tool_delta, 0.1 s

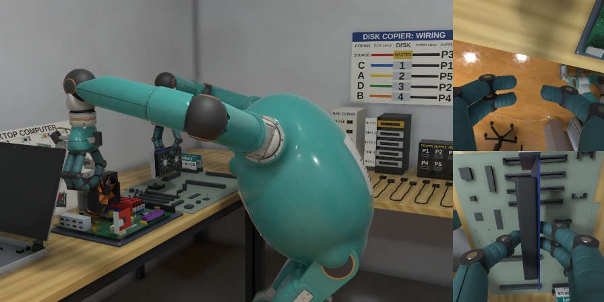R -207 340 1742, -1 100 1, -88 -1 48, 16, tips 0 -16 145, 12 18 146, -12 18 147. L -319 306 1128, 0 100 0, 33 0 95, 27, tips 0 23 129, 12 -21 130, -12 -22 130. Base. Camera 500, 0 19 98, 100 1 0

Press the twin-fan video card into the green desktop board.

R555477497500500500485t500531482i500475489m500474488 L500500500500500500501t500500500i500500500m500500500 B500500500
